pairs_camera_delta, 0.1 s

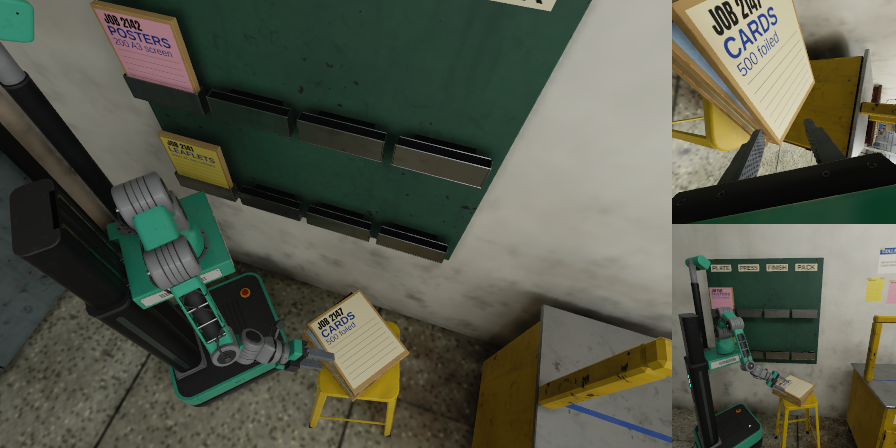R -36 427 1229, 80 33 49, 58 -58 -56, 56. Camera 2061, 1 -53 -85

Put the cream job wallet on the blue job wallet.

position x=-7 y=-26 z=-41 rotation rx=-0.4 ry=-6.6 rz=+3.6 grip=+34
